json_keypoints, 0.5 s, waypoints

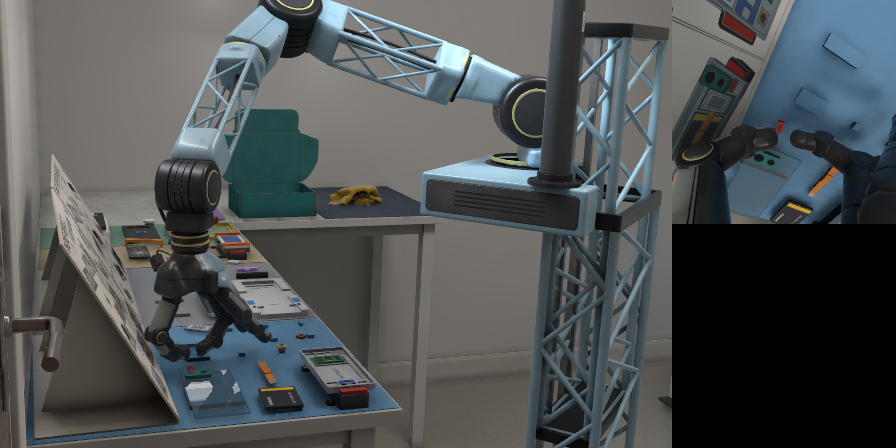R 379 619 828, -1 -3 -100, -26 -96 3, 13, tips 0 -19 157, 30 125 157, 0 17 160, -30 124 158. Base. Camera -504 1652 1336, 50 -84 -21, -85 -52 3
{"arm": {"points": [380.3, 621.8, 947.8, 383.5, 634.5, 827.4, 374.9, 602.9, 828.3], "thumb": [0.0, -19.1, 157.5], "index": [30.3, 124.9, 156.6], "middle": [0.0, 16.9, 159.8], "ring": [-30.3, 123.6, 158.0]}, "base": [0.0, 0.0, 0.000]}

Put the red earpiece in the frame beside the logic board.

{"arm": {"points": [375.2, 610.2, 948.0, 384.0, 638.0, 827.7, 366.3, 579.5, 828.4], "thumb": [0.0, -33.5, 157.5], "index": [30.3, 125.8, 156.2], "middle": [0.0, 31.9, 159.8], "ring": [-30.3, 125.5, 156.8]}}
